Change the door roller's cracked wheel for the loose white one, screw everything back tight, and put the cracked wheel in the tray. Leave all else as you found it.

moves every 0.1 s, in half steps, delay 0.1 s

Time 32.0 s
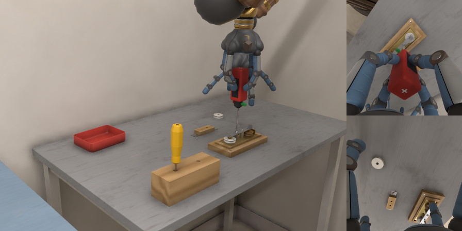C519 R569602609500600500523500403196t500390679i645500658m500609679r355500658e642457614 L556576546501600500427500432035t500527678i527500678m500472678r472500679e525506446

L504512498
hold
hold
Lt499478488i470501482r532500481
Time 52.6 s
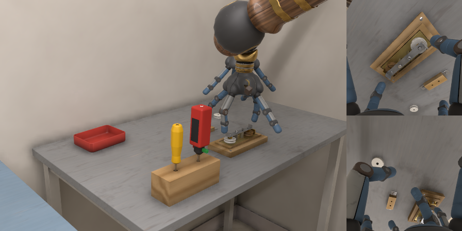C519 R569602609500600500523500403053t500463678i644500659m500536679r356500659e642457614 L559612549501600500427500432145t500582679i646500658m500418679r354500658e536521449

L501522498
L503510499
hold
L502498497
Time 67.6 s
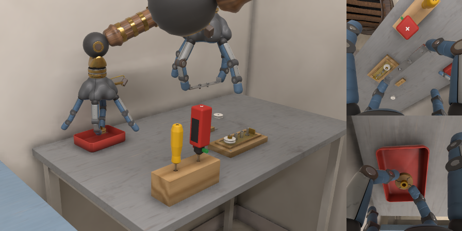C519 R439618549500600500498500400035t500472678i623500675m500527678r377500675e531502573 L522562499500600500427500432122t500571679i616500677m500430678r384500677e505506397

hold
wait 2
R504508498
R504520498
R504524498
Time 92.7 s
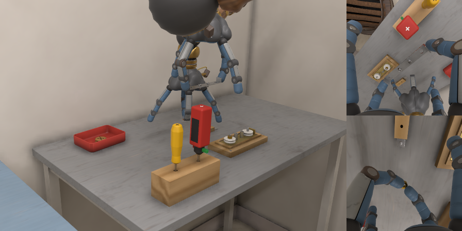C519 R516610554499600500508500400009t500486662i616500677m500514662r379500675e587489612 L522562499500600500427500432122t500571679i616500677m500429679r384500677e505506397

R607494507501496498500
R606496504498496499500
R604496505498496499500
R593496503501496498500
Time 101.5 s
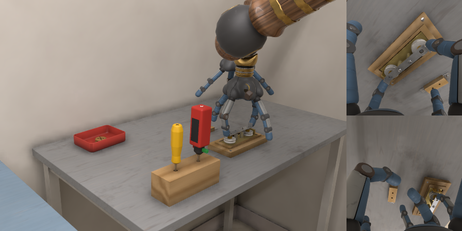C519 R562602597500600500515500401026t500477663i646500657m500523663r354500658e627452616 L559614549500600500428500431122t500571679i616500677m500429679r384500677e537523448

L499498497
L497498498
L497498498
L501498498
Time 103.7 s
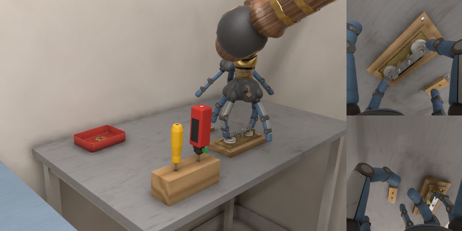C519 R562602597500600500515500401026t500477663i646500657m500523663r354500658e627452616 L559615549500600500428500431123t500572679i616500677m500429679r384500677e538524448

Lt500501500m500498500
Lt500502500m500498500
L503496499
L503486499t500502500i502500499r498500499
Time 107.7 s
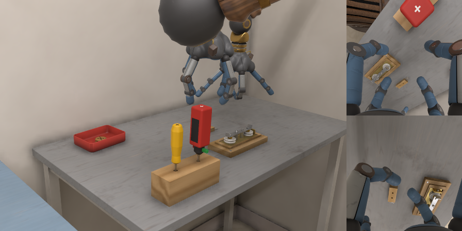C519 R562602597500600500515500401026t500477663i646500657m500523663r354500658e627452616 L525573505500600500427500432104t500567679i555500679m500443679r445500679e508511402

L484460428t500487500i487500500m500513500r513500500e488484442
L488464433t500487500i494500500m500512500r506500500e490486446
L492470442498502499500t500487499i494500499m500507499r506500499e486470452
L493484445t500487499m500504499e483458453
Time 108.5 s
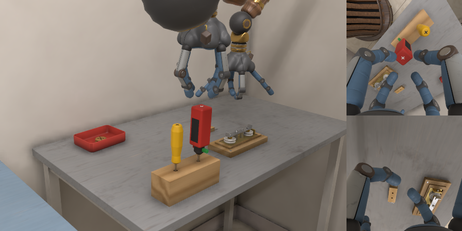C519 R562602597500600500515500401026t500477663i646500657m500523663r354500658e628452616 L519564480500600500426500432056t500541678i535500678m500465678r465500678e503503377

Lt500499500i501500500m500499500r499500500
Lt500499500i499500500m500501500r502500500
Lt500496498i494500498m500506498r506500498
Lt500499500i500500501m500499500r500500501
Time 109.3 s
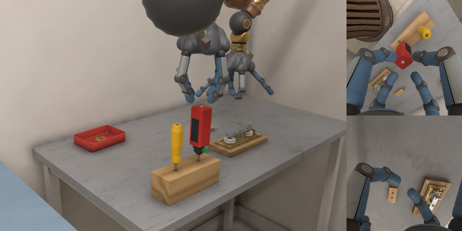C519 R562602597500600500515500401026t500477663i646500657m500523663r354500658e627452616 L519566479500600500426500432053t500537679i536500678m500464678r464500678e504504377

L506516501
L504530500
L503542499
L504552498
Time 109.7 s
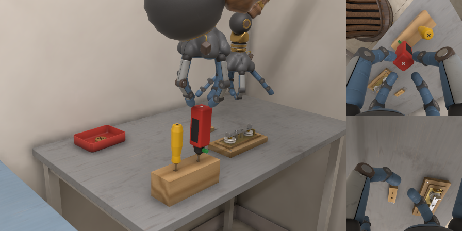C519 R562602597500600500515500401026t500477663i646500657m500523663r354500658e627452616 L519570480500600500426500432054t500537679i537500678m500464678r463500679e505506377

L504558498
L502558497e510522499
L501554498502500501500e509518501
L504542498
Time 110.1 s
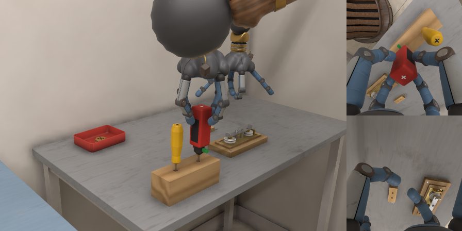C519 R562602597500600500515500401026t500477663i646500657m500523663r354500658e627452616 L520583480500600499426500432054t500537679i537500678m500464678r463500679e507512377

L504530498
L502514497
L501502498
hold
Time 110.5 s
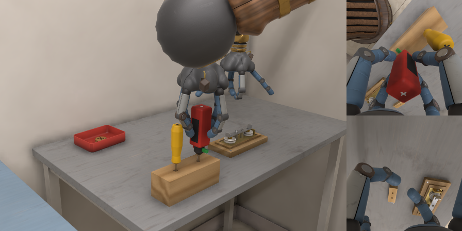C519 R562602597500600500515500401026t500477663i646500657m500523663r354500658e627452616 L520590480500600500426500432054t500537679i537500678m500464678r463500679e509515376

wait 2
Rt500499501
Rt500489508m500511508
Rt500467517m500531516
Rt500438518m500566518
Rt500436509m500567509
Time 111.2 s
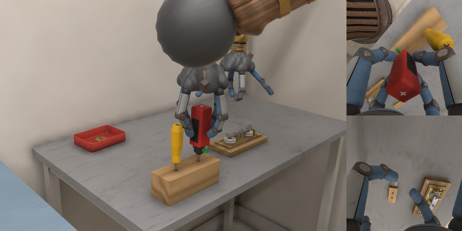C519 R562602597500600500515500401053t500463672i646500657m500535672r354500658e627452616 L520590480500600500426500432054t500537679i537500678m500464678r463500679e509515376

Rt500453498m500553498
Rt500474495m500527495
hold
Rt500495499
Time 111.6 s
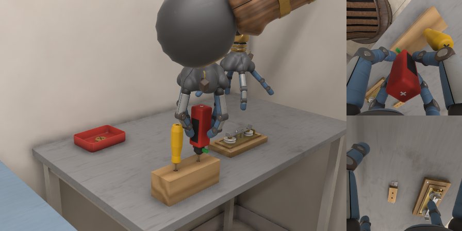C519 R562602597500600500515500401191t500395680i646500657m500606680r354500658e627452616 L520590480500600500426500432054t500537679i537500678m500464678r463500679e509515376

hold
hold
Lt500498500i498500500m500502500r502500500
Lt500495500i496500500m500504500r504500500
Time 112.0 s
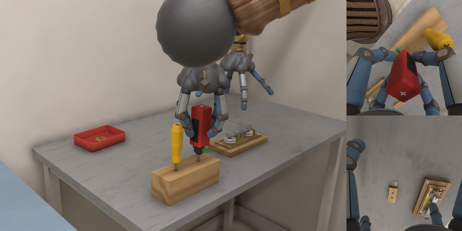C519 R562602597500600500515500401196t500390679i646500657m500609679r354500658e627452616 L520590480500600500426500432054t500537679i537500678m500464678r463500679e509515376

hold
Lt500495500i496500500m500504500r504500500
Lt500495500i496500500m500504500r504500500
Lt500495500i496500500m500504500r504500500
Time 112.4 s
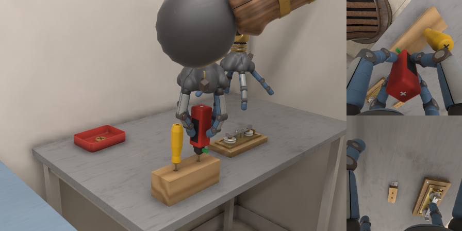C519 R562602597500600500515500401196t500390679i646500657m500609679r354500658e627452616 L520590480500600500426500432044t500531679i533500678m500467679r467500679e509515376

Lt500501500i496500500m500504500r504500500
Lt500501500i496500500m500499500r505500500
Lt500495498i496500498m500505498r504500498
Lt500486494i484500492m500517492r516500492
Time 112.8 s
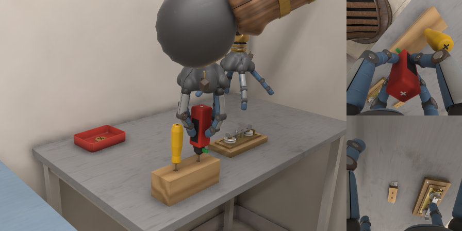C519 R562602597500600500515500401196t500390679i646500657m500609679r354500658e627452616 L520590480500600500426500432041t500530679i530500679m500470679r471500679e509515376

Lt500479490i473500485m500528485r527500485
Lt500478488i470500482m500531482r530500482
hold
Li471500483
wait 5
L503496499
hold
hold
R503498499500506500500 L503482499
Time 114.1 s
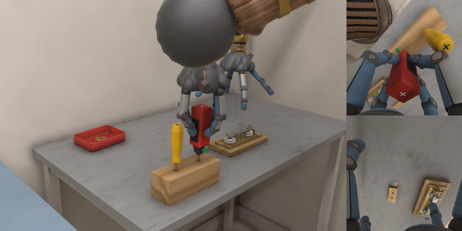C519 R562602597500600500515500401196t500390679i646500657m500609679r354500658e627452616 L520590480500600500426500432036t500527678i528500678m500472678r473500678e509515376

R503498502498514499500 L503464499
R502498504498524496500 L501442498
R501496505496530495500 L502428497
R500496507494534494500 L502428497
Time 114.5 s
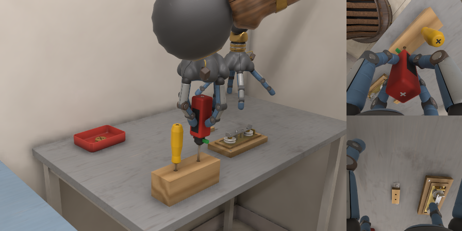C519 R562602598502600499502499400196t500390679i646500657m500609679r354500658e628453616 L520581480500600500426500432036t500527678i528500678m500472678r473500678e507512377

R500498507494536494500 L503438499e485468510
R501498505494536494500 L505456512500498500500
R502496508494536494500 L508470526500494500500
R502496508494536494500 L513482533500492500500
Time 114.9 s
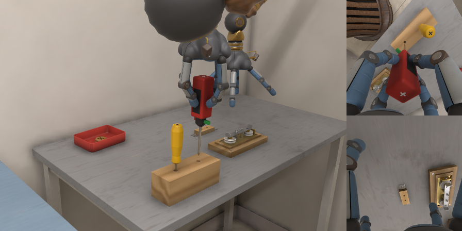C519 R562602600505600493474494404196t500390679i646500657m500609679r354500658e629455616 L520570482500600500427500431036t500527678i528500678m500472678r473500678e505506378

R502496508494536494500 L515488537500490500500
R501496505494534494500 L514494539500490500500
R503496506495534493500 L514496539500490500500
R503498506495536493500 L514496539500490500500
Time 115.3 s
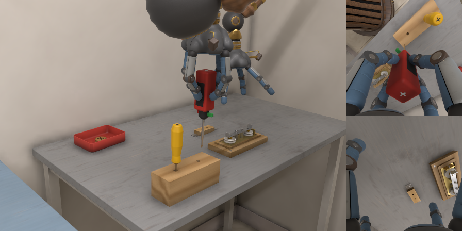C519 R562601602507599487449492414196t500390679i646500657m500609679r354500658e631457616 L523568491500600500433500426036t500527678i528500678m500472678r473500678e505506387

R502498508496536495500 L515496541502490501500
R502496508496536495500e503510499 L518496552503488499500e503494558
R502496508494536494500 L522496566503484499500
R502496508494536494500 L527498585502480501500
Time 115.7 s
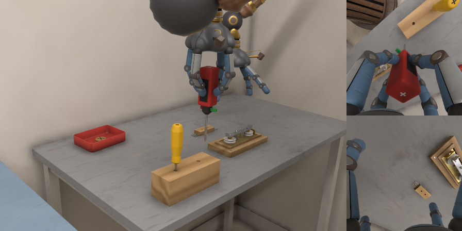C519 R562601604507598481427492432196t500390679i646500657m500609679r354500658e632459616 L526568502501600500439500420036t500527678i528500678m500472678r473500678e505506398

R502498508494536494500 L531500597502478501500
R503496506494534494500e500512500 L533498603502476501500
R503496506494534494500 L533498603502476501500r528500483e532490604
R503496506496536495500 L533496603503476499500e537486603
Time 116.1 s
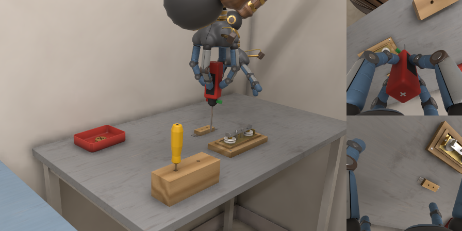C519 R562601606506597475411494455196t500390679i646500657m500609679r354500658e634461616 L532569524501600500454500411036t500527678i528500678m500472678r473500678e510506419

R501496505496536495500 L532496600504476500500e543486601
R503496506494536494500 L532496600503476502500e548484600
R503496506494536494500 L533498603503474502500e554482601
R503496506496534495500 L532498604503474502500e561478601
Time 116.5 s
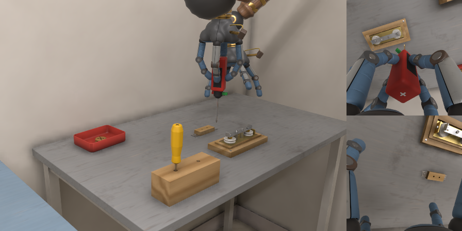C519 R562600607503595469402497482196t500390679i646500657m500609679r354500658e636462615 L539569546501600500471501404036t500527678i528500678m500472678r473500678e519503440

R503496506496530495500 L531496602503476502500e568476598
R502496504496522495500 L529494596504478500500e573474594
R502496501497514498500 L527496585504480500500e573476585
R501498498500508500500 L520498565503484502500e565476568
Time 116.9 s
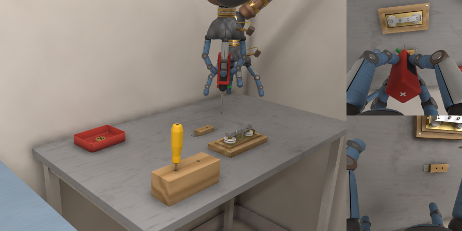C519 R562600609500594466400500502196t500390679i646500657m500609679r354500658e638462615 L546569569502600501489501401036t500527678i528500678m500472678r473500678e533498461

R502498497 L512496542503488502500
L505494519
hold
L500496496
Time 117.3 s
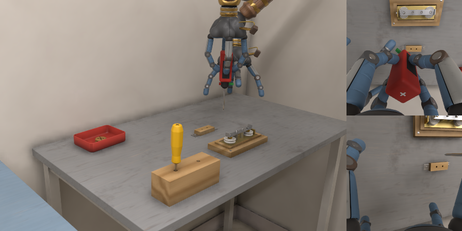C519 R562600609499594466400500505196t500390679i646500657m500609679r354500658e638462615 L548569577501600502496502400036t500527678i528500678m500472678r473500678e543495471

hold
hold
hold
L510496494
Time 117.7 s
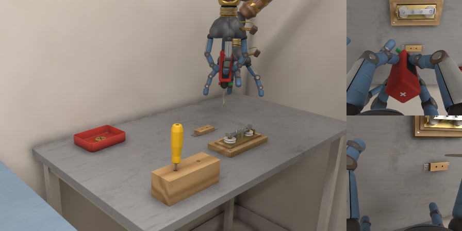C519 R562600609499594466400500505196t500390679i646500657m500609679r354500658e638462615 L548569577501600502496502400036t500527678i528500678m500472678r473500678e543495470

L517496491
L519498491
L517498494
L516496496i472500484m500531481r528499484
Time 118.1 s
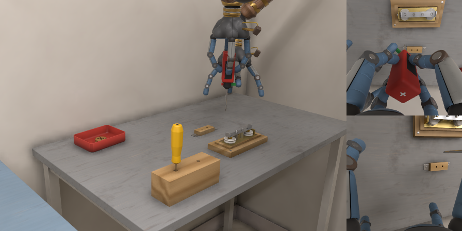C519 R562600609499594466400500505196t500390679i646500657m500609679r354500658e638462615 L551570576501600502496502400036t500527678i528500678m500472678r473500678e542496470

L518496497
L514496496
Ri500503500
hold
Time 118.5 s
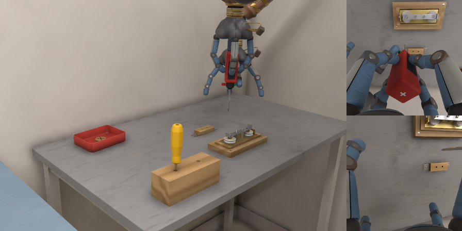C519 R562600609499594466400500504196t500390679i646500657m500609679r354500658e639462615 L553570576500600502496502400036t500527678i528500678m500472678r473500678e542497470

hold
hold
L494496499
Ri500499500 L486496496500502500500
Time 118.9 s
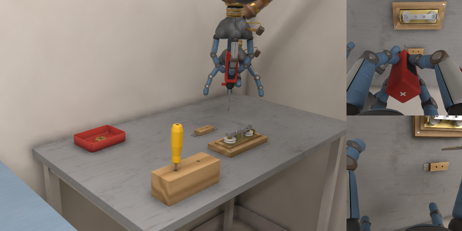C519 R562600609499594466400500504196t500390679i646500657m500609679r354500658e638462615 L553570576501600502496502400036t500527678i528500678m500472678r473500678e542497470

Ri500499500 L497498482500506500500
L512504463502512501500
L527510442502520501500e465524461
L536512423500526500500e461528452
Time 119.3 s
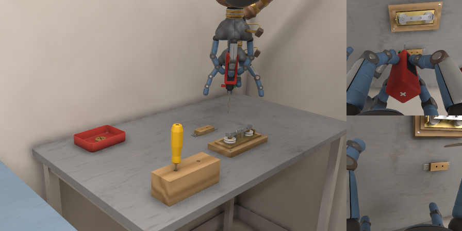C519 R562600609499594466400500505196t500390679i646500658m500609679r354500658e638462615 L553571571500600503489503401036t500527678i528500678m500472678r473500678e539499466

L539512418498528499500e465528449
L537512422498528499500e472526453
L528512440498522499500e481520466
L521506461498514499500
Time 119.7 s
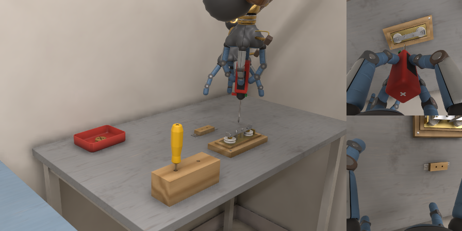C519 R562600609499594466400500505196t500390679i646500658m500609679r354500658e638462615 L560574555501600503469503405036t500527678i528500678m500472678r473500678e530505454

L512502479t500478487i472499484
L507498492498502499500
hold
hold
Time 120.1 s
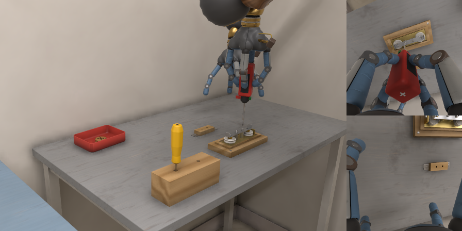C519 R562600609499594466400500505196t500390679i646500658m500609679r354500658e638463615 L562575551501600503465503406035t500527678i528500678m500472678r473500678e528507450

hold
Lr527500485
L500498496
L500504496
L500504496
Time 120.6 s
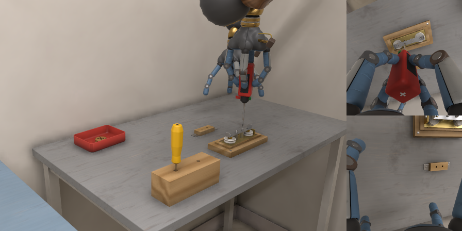C519 R562600609499594466400500505196t500390679i646500658m500609679r354500658e638463615 L562575551501600502465503406035t500527678i528500678m500472678r473500678e528507450

hold
hold
hold
L502500497
L501502498
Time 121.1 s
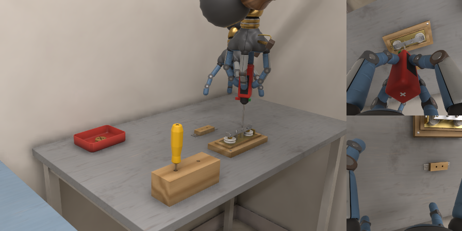C519 R562600609499594466400500505196t500390679i646500658m500609679r354500658e638463615 L562576551501600502465503406035t500527678i528500678m500472678r473500678e528508450

L501504498
L504504498
L504504498
L502504497
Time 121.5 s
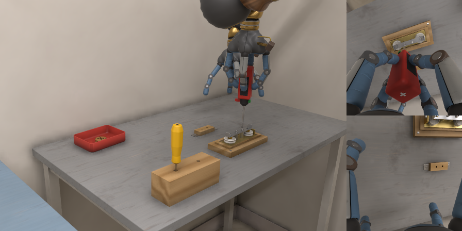C519 R562600609499594466400500505196t500390679i646500658m500609679r354500658e638463615 L562577551501600502465503406035t500527678i528500678m500472678r473500678e528509450

L502506497
hold
L502508497
hold
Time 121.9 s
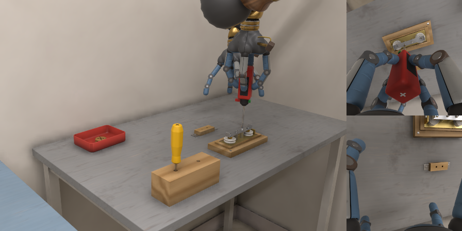C519 R562600609499594466400500505196t500390679i646500658m500609679r354500658e638463615 L562578551501600503465503406035t500526678i528499678m500472678r473500678e528509450

hold
hold
L502508497
hold
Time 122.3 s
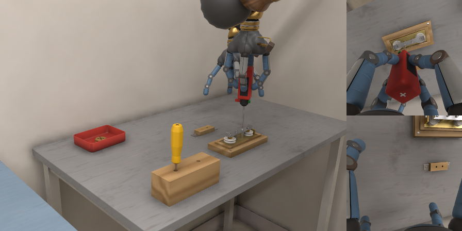C519 R562600609499594466400500505196t500390679i646500658m500609679r354500658e638463615 L562578551501600503465503406035t500526678i528499678m500472678r473500678e528509450

hold
L502510497
L502512497
hold
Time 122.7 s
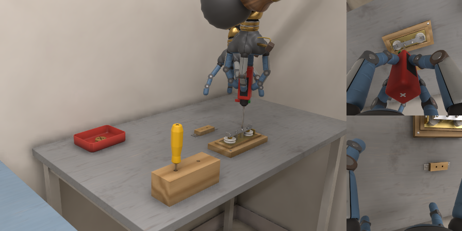C519 R562600609499594466400500505196t500390679i646500658m500609679r354500658e638463615 L562578551501600503465503406035t500526678i528499678m500471678r473500678e529509450

L502514497
hold
hold
hold
